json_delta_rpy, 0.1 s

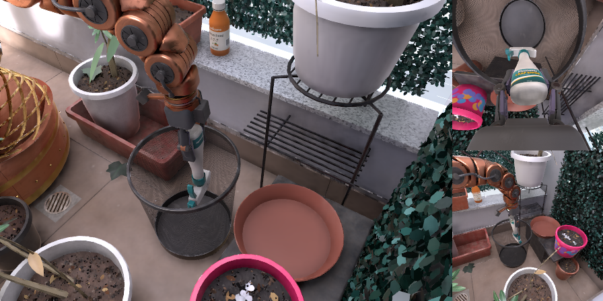R 681 -370 343, 9 -3 -100, 53 85 2, 50. Camera 652 -895 919, 12 65 -75, 98 -20 -1

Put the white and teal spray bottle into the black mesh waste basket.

{"arm": {"position": {"x": 0.1, "y": 2.3, "z": -22.1}, "rotation": {"roll": 1.0, "pitch": 1.6, "yaw": 0.1}, "grip": 0.43}}
